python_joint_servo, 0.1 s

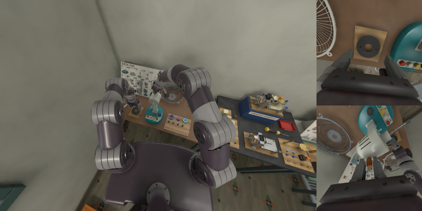R joints -28 37 18 77 14 27 -32, 538 89 285, 27 26 -93, -75 67 -3, 25. L joints 12 52 40 59 0 31 156, 497 283 80, -1 0 -100, -21 -98 1, 94. Torso joints 798. Base. Camera 14 10 901, 54 7 -84, 12 -99 0
right.servo_j([-0.483, 0.648, 0.315, 1.345, 0.240, 0.472, -0.559])
right.gripper.move(0.025)
left.servo_j([0.211, 0.900, 0.691, 1.026, 0.001, 0.535, 2.721])
left.gripper.move(0.094)
torso.move(0.798)
base.move(0.000, 0.000, 0.000)

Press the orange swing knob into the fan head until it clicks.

right.servo_j([-0.481, 0.603, 0.311, 1.374, 0.233, 0.492, -0.553])
left.servo_j([0.211, 0.898, 0.692, 1.028, 0.000, 0.534, 2.722])
